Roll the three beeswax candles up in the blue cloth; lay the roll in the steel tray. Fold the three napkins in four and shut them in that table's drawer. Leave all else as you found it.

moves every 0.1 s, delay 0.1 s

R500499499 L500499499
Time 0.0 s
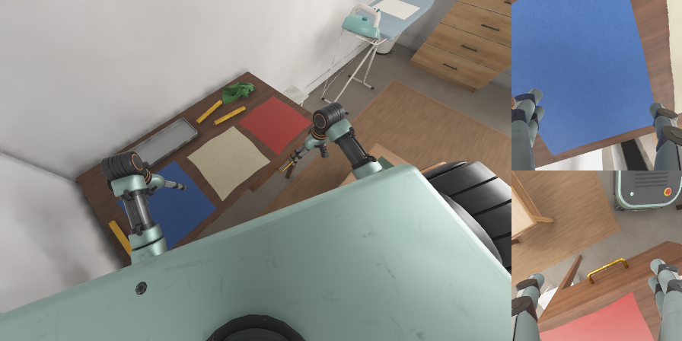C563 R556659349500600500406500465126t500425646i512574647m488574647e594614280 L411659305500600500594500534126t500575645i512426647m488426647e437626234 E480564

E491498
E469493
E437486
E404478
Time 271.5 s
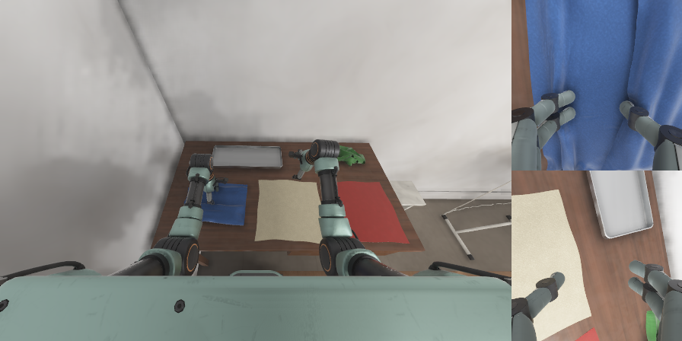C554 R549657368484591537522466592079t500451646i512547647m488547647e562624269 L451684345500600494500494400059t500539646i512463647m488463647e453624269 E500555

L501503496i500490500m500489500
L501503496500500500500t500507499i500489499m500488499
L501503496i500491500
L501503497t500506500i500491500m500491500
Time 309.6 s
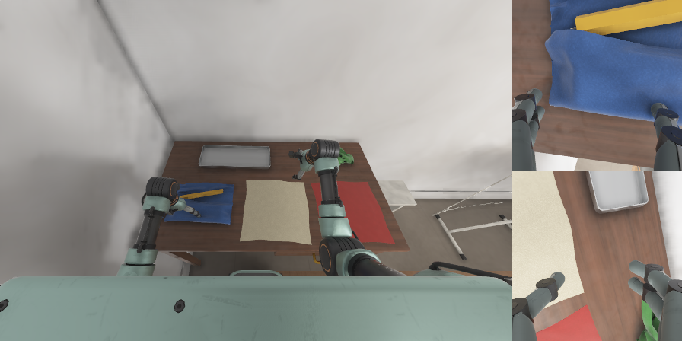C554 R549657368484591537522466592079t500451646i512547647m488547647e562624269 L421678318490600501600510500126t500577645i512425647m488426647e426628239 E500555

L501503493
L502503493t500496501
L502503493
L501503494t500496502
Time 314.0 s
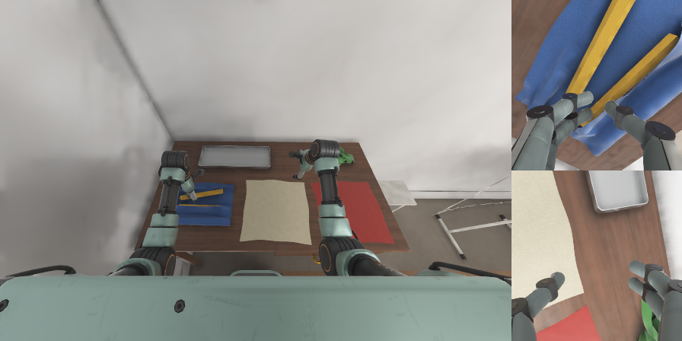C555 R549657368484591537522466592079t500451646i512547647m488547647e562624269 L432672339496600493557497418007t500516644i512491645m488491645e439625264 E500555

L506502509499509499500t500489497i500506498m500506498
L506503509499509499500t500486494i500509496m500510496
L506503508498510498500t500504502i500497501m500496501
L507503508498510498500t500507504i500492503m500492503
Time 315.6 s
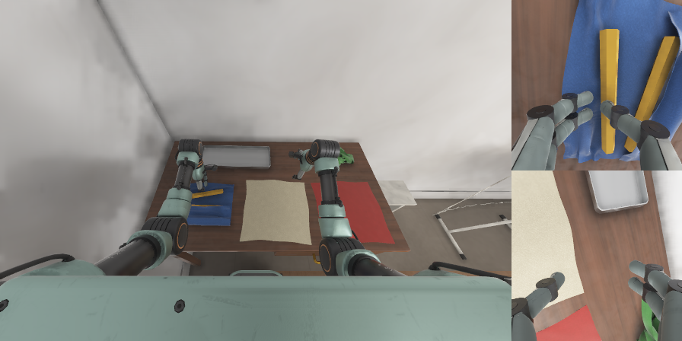C555 R549657368484591537522466592079t500451646i512547647m488547647e562624268 L440677354498599486507486401008t500513645i512487647m488488647e446617282 E500555

L504502504500505499500
L504502503499504499500
L503502502
L502501500500501500500
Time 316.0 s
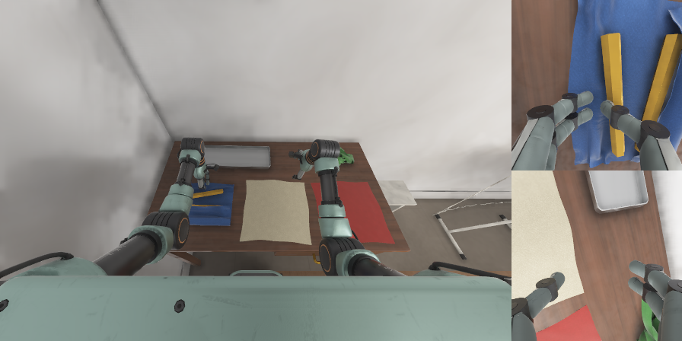C555 R549657368484591537522466592079t500451646i512547647m488547647e562624268 L441678356499599485501485401008t500513645i512487647m488488647e446615285 E500555

L501500499
hold
hold
hold
L501503499
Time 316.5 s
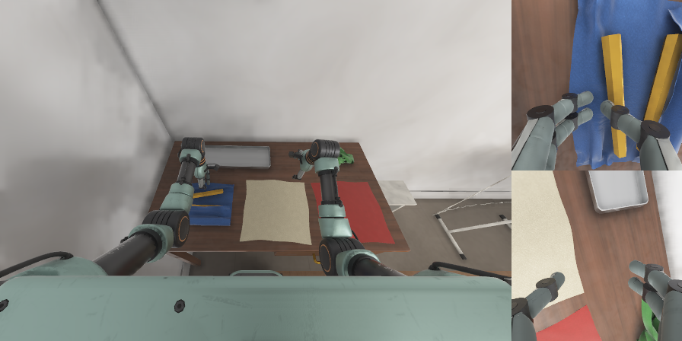C555 R549657368484591537522466592079t500451646i512547647m488547647e562624268 L441678356498599485500485401008t500513645i512487647m488488647e446615285 E500555

L501506500501500500500
L501508501501501499500
L501508500
L501507500
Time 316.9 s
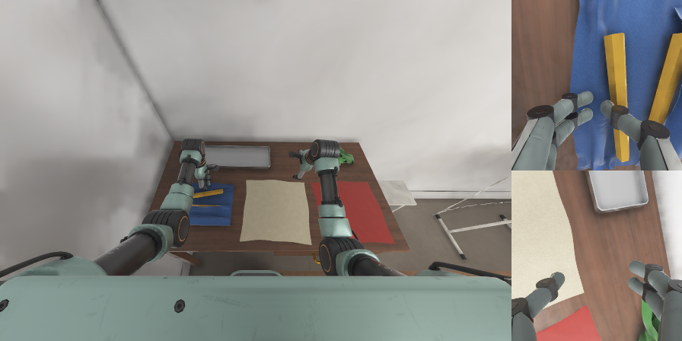C555 R549657368484592537522466592079t500451646i512547647m488547647e562624268 L441681356499599486500486401008t500513645i512487647m488488647e446615285 E500555

L501507500
hold
hold
hold
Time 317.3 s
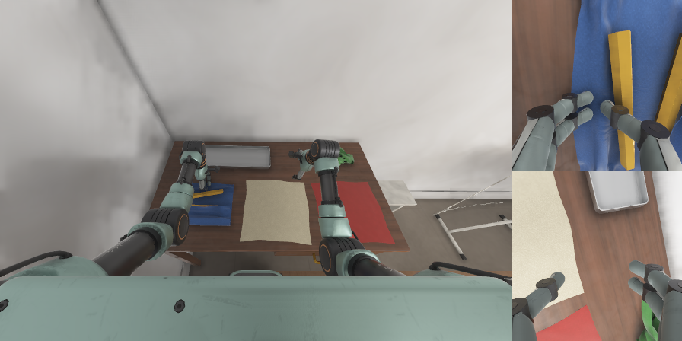C555 R549657368484591537522466592079t500451646i512547647m488547647e562624268 L441683357499599486500486401008t500513645i512487647m488488647e446614286 E500555

hold
hold
L501500498
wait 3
L502502498501500499500
L502505498
L501506498
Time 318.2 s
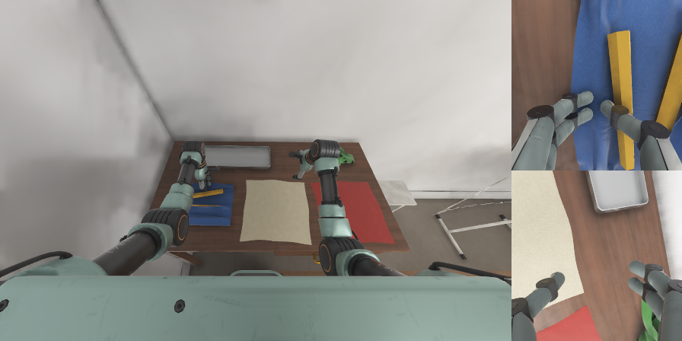C555 R549657368484592537522466592079t500451646i512547647m488547647e562624268 L441684356500599487500487401008t500513645i512487647m488488647e445615285 E500555

L501504499
L501504498
L501503498
L501503498499500500500m500498501
Li500498501
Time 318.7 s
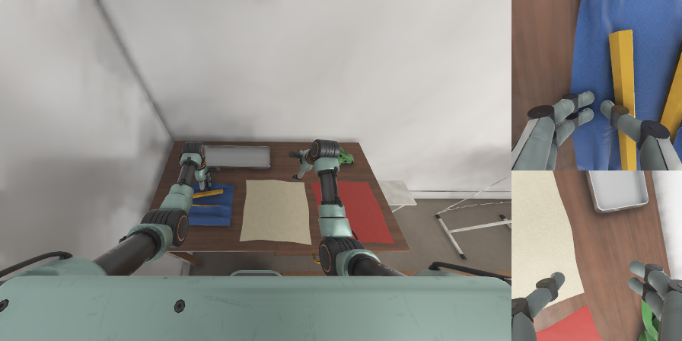C554 R549657368484591537522466592079t500451646i512547647m488547647e562624269 L441685357500599487500487401007t500513645i512489646m488489646e445615285 E500555

Lm500497501
hold
Li500497501
Lm500496501
hold
Lt500502500i500494501m500493501
L502503498499500501500m500493502
Lt500504500i500491502m500491502
L501503498499500500500i500491502m500490502
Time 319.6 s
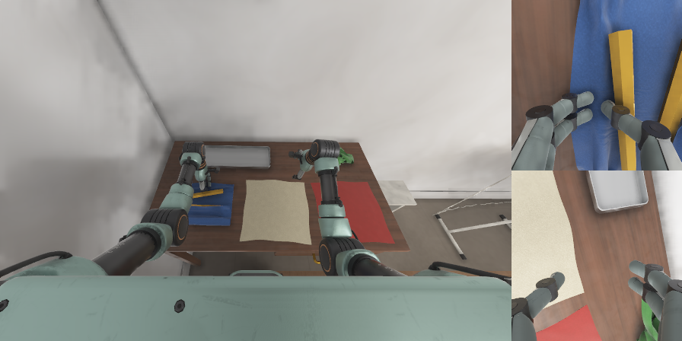C554 R549657368484591537522466592079t500451646i512547647m488547647e562624269 L441685357500599486500486401011t500515645i512487646m488487646e445614286 E500555

Li500491502
Li500491502m500491502
L501503498t500503500i500489502m500490502
L501503497m500490502
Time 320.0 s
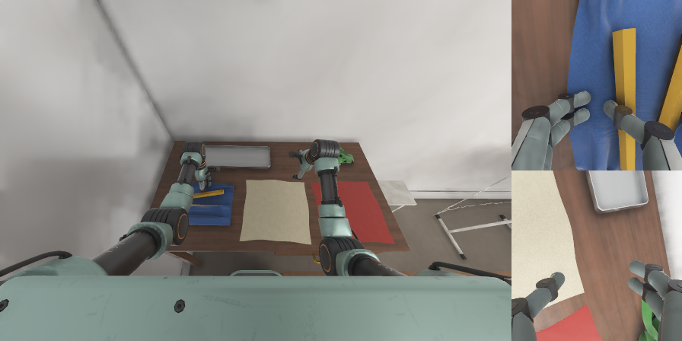C554 R549657368484591537522466592079t500451646i512547647m488547647e562624269 L441684357500599486500486401017t500517645i512483646m488483646e445614286 E500555

L501503497t500504500i500488502m500488502
L501503496501500500500
L501503496502500500500t500504500i500488501m500488502
L501503496
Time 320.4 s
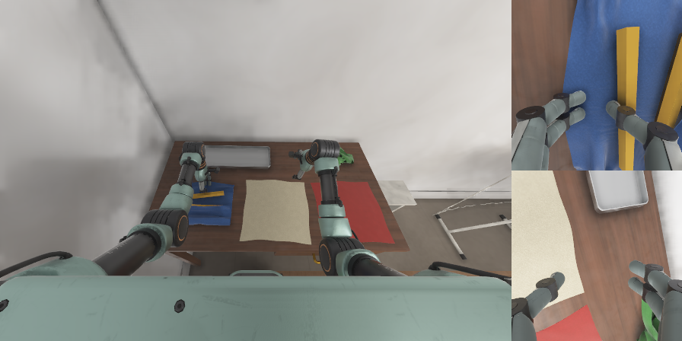C554 R549657368484591537522466592079t500451646i512547647m488547647e562624269 L441684356500599488500488401028t500521645i512476647m488476646e445616284 E500555

L501503496501500501500t500505500i500489501m500489501
L501503496501500501500
L502502496501500500500t500505501i500491501m500490501
L501503497501500500500i500493501
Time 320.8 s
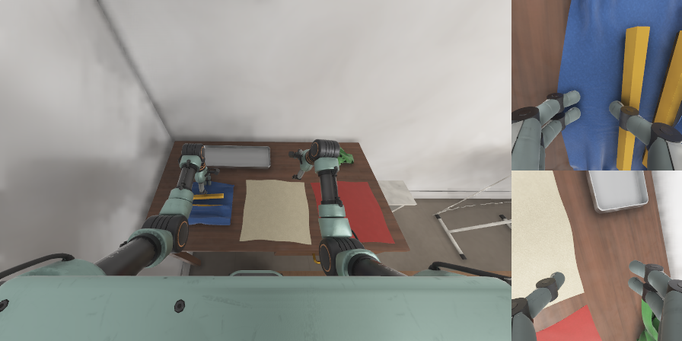C554 R549657368484591537522466592079t500451646i512547647m488547647e562624269 L441684355500599490500490401039t500526645i512469647m488469647e445618281 E500555

L501503497501500500500t500504501i500493501m500492501
L501502496t500504500m500493501
L501502496500500500500t500506499i500493500m500492500
L501503496t500504499m500494500
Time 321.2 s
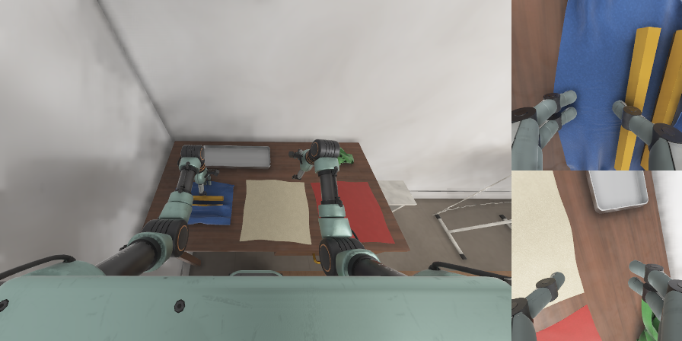C554 R549657368484591537522466592079t500451646i512547647m488547647e562624269 L441684353500600491500491400048t500530646i512466647m488466647e445619279 E500555

L501503496501500500500t500504500i500494500m500493500
L501502496m500495500
L501502497t500504500i500494500m500494500
L501502497t500504500i500496500
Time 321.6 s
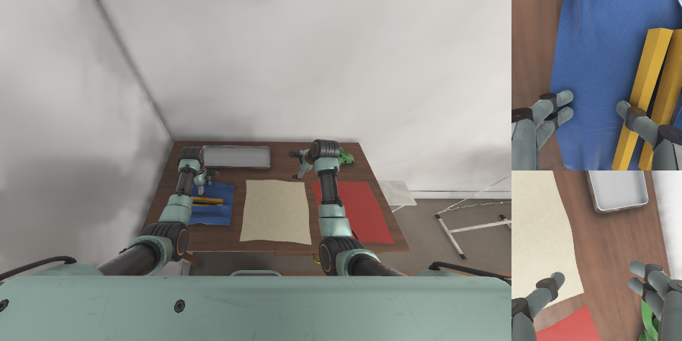C554 R549657368484591537522466592079t500451646i512547647m488547647e562624269 L441684352500600493500493400054t500534645i512462647m488462647e445620277 E500555

L501503496t500506500i500494500m500494500
L501503496501500500500i500496500
L501502496t500507500i500495500m500494500
L501502496m500496500
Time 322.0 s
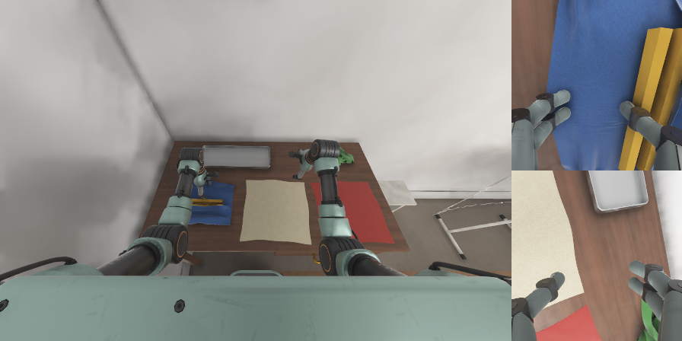C554 R549657368484591537522466592079t500451646i512547647m488547647e562624269 L441684351500600494500494400064t500539645i512458646m488458646e445621275 E500555

L501502496t500507500i500495500m500495500
L502503496
L501503496t500506500i500495500m500495500
L501503496t500505500
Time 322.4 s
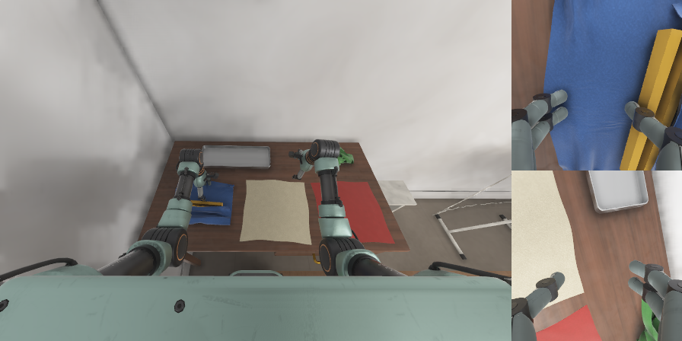C554 R549657368484591537522466592079t500451646i512547647m488547647e562624269 L441684350500600494501494400073t500545645i512455646m488455646e445622274 E500555

L501502496500500501500t500506500i500494500m500494500
L501503496
L501503496i500497500m500497500
L501502496t500501501m500498501
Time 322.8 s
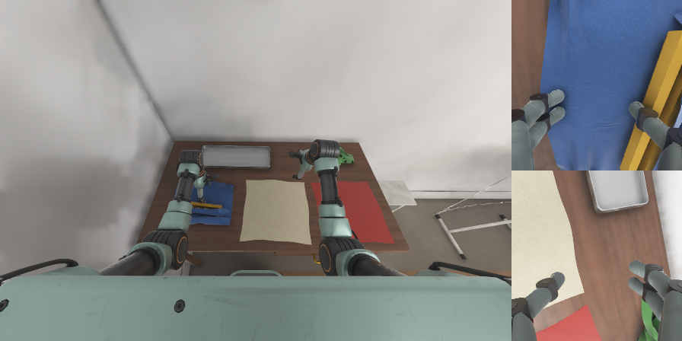C554 R549657368484591537522466592079t500451646i512547647m488547647e562624269 L441684349500600495501495400082t500550645i512451646m488451646e445622273 E500555

L501502496500501500500t500500501i500499501m500500501
L501503496t500499500i500501501m500501501
L502503496t500498500i500503501m500502501
Lt500498499i500505500m500503500
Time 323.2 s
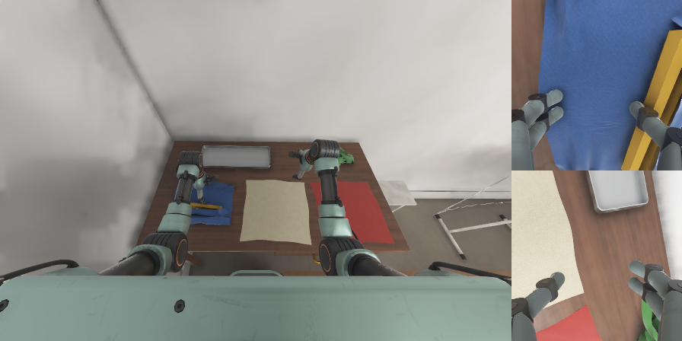C554 R549657368484591537522466592079t500451646i512547647m488547647e562624269 L441684349500600496500496400081t500549646i512451647m488450647e445623271 E500555

Lt500498500i500505500m500504500
Lt500498500i500505500m500505500
Li500504500m500505500
hold
Li500503500m500504500
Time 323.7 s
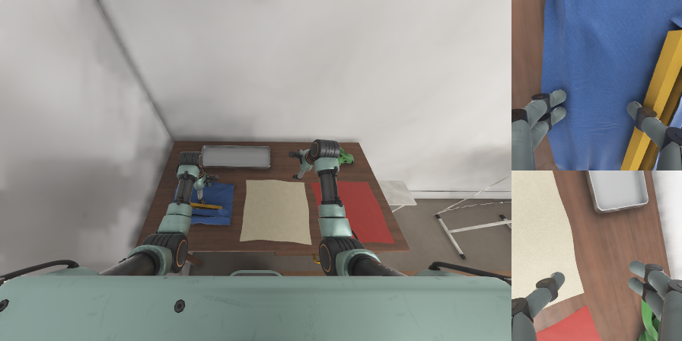C554 R549657368484591537522466592079t500451646i512547647m488547647e562624269 L441684349500600496500496400074t500547646i512456646m488455646e445623271 E500555

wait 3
L501503498t500502500i500499501m500499501
L499503498498505500500i500498501m500498501
L497503498498510500500t500504500i500495501m500495501
L496504498498512500500i500495500m500495500
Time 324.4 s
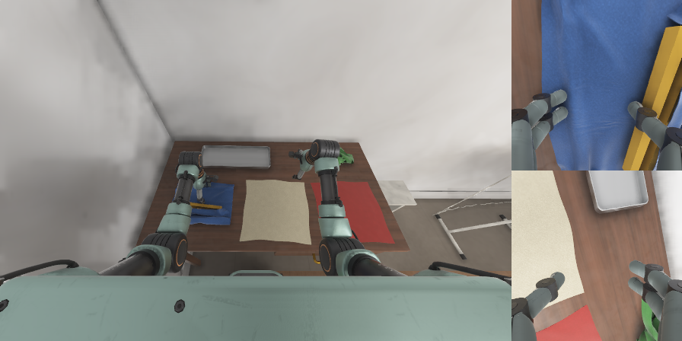C554 R549657368484591537522466592079t500451646i512547647m488547647e562624269 L440684349500600495493495400076t500548646i512455647m488455647e445623272 E500555

L496503498499512500500t500503500i500494500m500493500
L496503497499513500500t500505500i500492500m500491500
L496503497499512500500i500493500
L496503497499511500500t500507499i500492499m500491499
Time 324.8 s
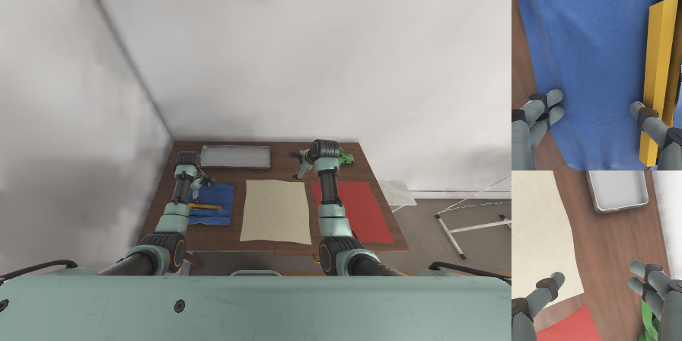C554 R549657368484591537522466592079t500451646i512547647m488547647e562624269 L438684348499600496475496403086t500552646i512448647m488449647e443623271 E500555

L497503497499509500500t500506499i500493499m500491499
L499502497t500508499i500492499m500489499
L501502496i500498500
L501503496499499500500t500507499i500499500m500490499
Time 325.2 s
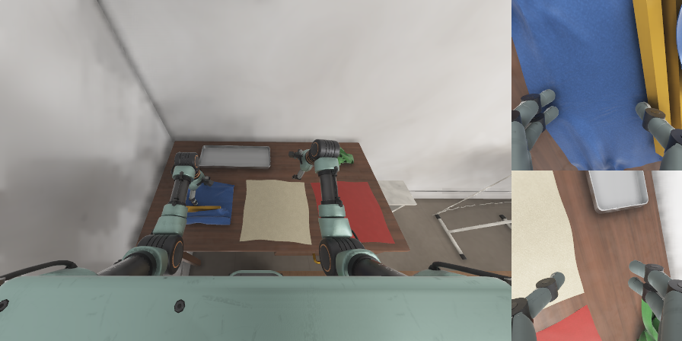C554 R549657368484591537522466592079t500451646i512547647m488547647e562624269 L437684347499600496468496405102t500560645i512440646m488441646e443623270 E500555

L501503496t500506499m500491499
L501502496500499501500t500507499i500499500m500491499
L502502496500498501500t500507499i500498500m500491499
L502502496499498500500t500507500i500497501m500496500
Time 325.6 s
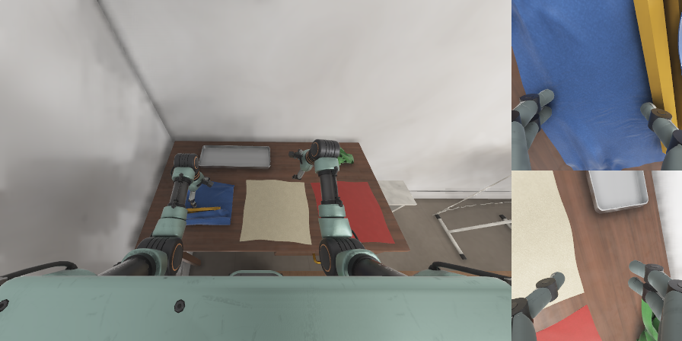C555 R549657368484592537522466592079t500451646i512547647m488547647e562624269 L437684346499600496470496405114t500567644i512439646m488432645e443624269 E500555

L501503495499498500500t500506500i500495501m500501501
L501503495t500506500i500494501m500503501
L501503495499499500500t500506499i500492500m500501501
L501503496499499500500t500504499i500493499
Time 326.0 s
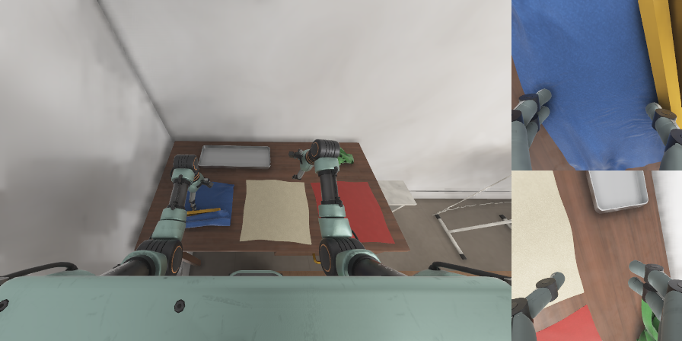C554 R549657368484591537522466592079t500451646i512547647m488547647e562624269 L437684345500600496472497404120t500572645i512435647m488433646e442624268 E500555

L501503496499498501500t500504499i500492499m500497500
L502502497t500501500i500493499
L502502496499499501500t500502500i500492498m500496500
L501502496499499500500t500501501i500494499
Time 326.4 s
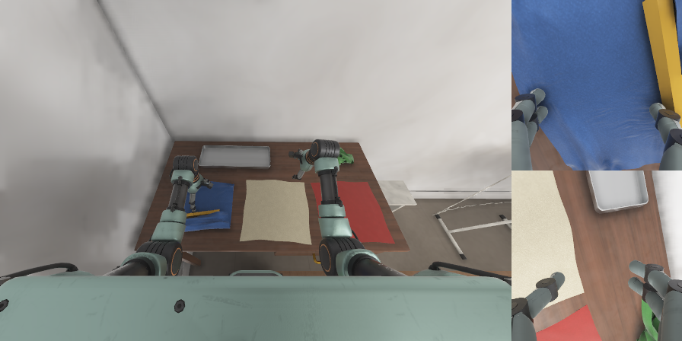C554 R549657368484591537522466592079t500451646i512547647m488547647e562624269 L437684344499600496474496404126t500575644i512426646m488428646e442625266 E500555

L501502496499499500500i500494499m500496501
L501503496499499500500t500500502i500497500m500497501
L502503496499499500500t500498501i500502501
L502503496499499501500t500498501i500504501
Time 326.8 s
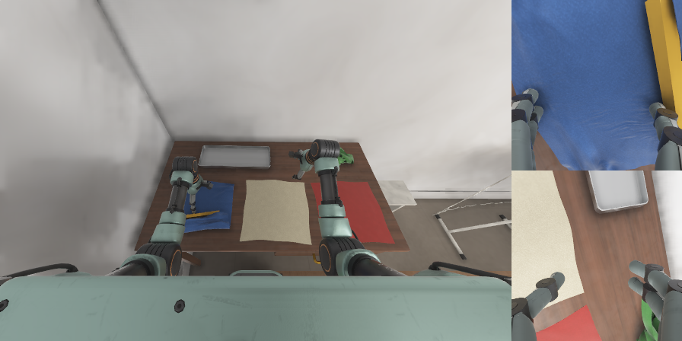C554 R549657368484591537522466592079t500451646i512547647m488547647e562624269 L437684343500600497475497403126t500574646i512422646m488424646e442625265 E500555

L502502496499499501500i500504501
L502502496499499500500i500503501m500502501
L501503497i500503501m500504501
hold
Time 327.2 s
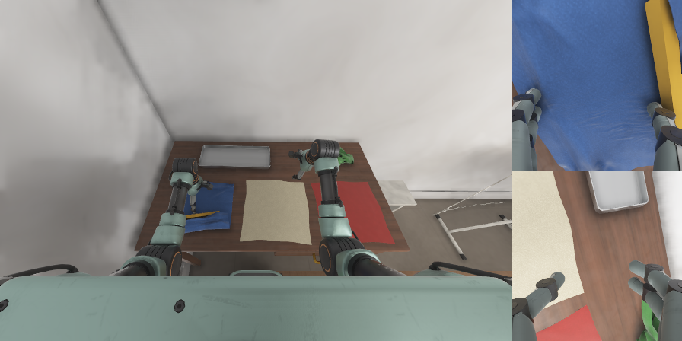C555 R549657368484592537522466592079t500451646i512547647m488547647e562624269 L437685342500600497477497403126t500573646i512425646m488422646e442626264 E500555

Lt500501500i500503501m500505501
Lm500505501
Lt500502499m500505501
hold
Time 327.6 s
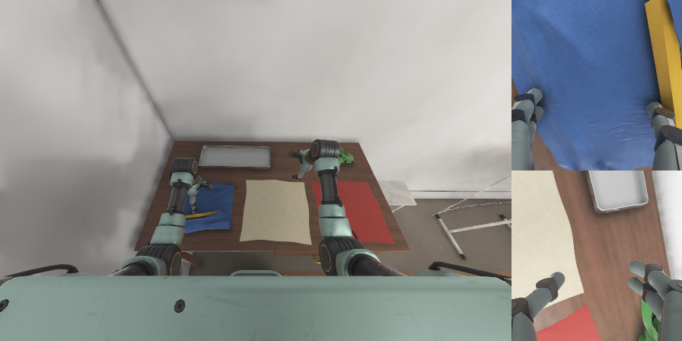C554 R549657368484591537522466592079t500451646i512547647m488547647e562624269 L437685342500600497477497403126t500573646i512426646m488425646e442626264 E500555

Lt500502499
Li500503501m500504502
hold
L503503497499497501500
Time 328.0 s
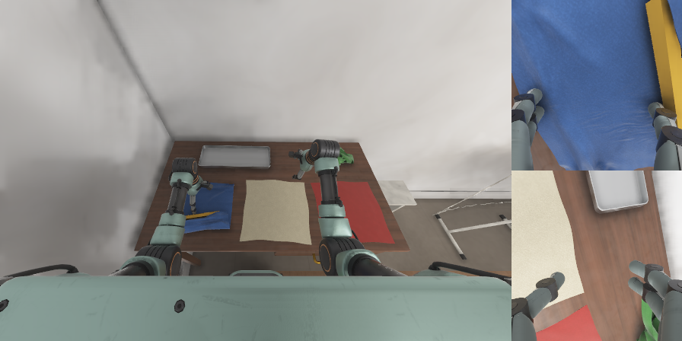C554 R549657368484591537522466592079t500451646i512547647m488547647e562624269 L437685342500600497477497403126t500574646i512426646m488426646e442626264 E500555

L505503496499494501500i500502501
L507503496499492501500
L507503497499491501500
L507503497498491500500
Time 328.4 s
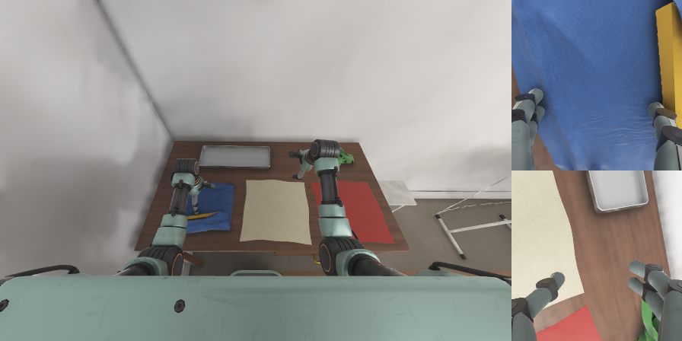C554 R549657368484591537522466592079t500451646i512547647m488547647e562624269 L438685342499600498487498401126t500574646i512427647m488426647e444626263 E500555

L508503497498491500500
L508504498499491500500i500501501
L508503498499491500500
L508503498498491500500i500500501
